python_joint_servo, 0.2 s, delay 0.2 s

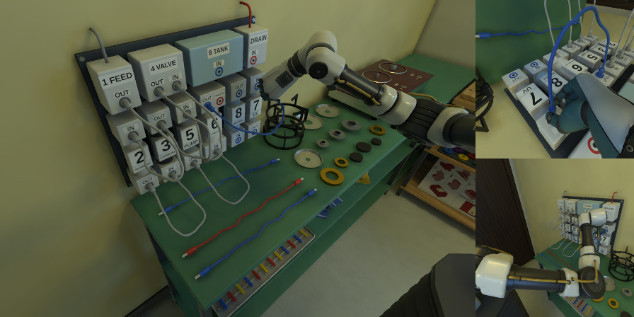R joints 25 59 94 49 -72 -83, 527 -601 1083, 48 -71 -52, 50 71 -50, 3, tips 16 35 124, 16 61 125, 7 45 63, -10 42 56, -22 42 51. Torso joints 374. Base. Camera 436 169 1481, 17 -72 -67, -97 -24 1
arm.servo_j([0.429, 1.032, 1.645, 0.861, -1.262, -1.446])
arm.gripper.move(0.003)
arm.move_thumb(0.016, 0.035, 0.124)
arm.move_index(0.016, 0.061, 0.125)
arm.move_middle(0.007, 0.045, 0.063)
arm.move_ring(-0.010, 0.042, 0.056)
arm.move_little(-0.022, 0.042, 0.051)
torso.move(0.374)
base.move(0.000, 0.000, 0.000)

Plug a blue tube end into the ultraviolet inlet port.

arm.servo_j([0.486, 0.987, 1.591, 0.834, -1.279, -1.498])
arm.gripper.move(0.000)
arm.move_thumb(0.016, 0.047, 0.120)
arm.move_index(0.018, 0.049, 0.121)
arm.move_ring(-0.010, 0.041, 0.057)
arm.move_little(-0.021, 0.042, 0.051)
